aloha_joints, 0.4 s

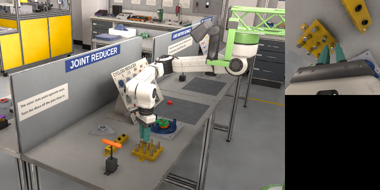R joints 12 80 -96 96 -101 85 35, 691 290 903, 0 0 -100, 77 -63 0, 22. Torso joints 432. Base. Camera 364 1418 1570, 27 -89 -36, -95 -31 4
[0.207, 1.392, -1.680, 1.683, -1.759, 1.485, 0.609, 0.24, 0.432, 0.000, 0.000, 0.000]

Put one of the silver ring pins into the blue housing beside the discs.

[0.207, 1.391, -1.681, 1.682, -1.759, 1.484, 0.609, 0.01, 0.432, 0.000, 0.000, 0.000]
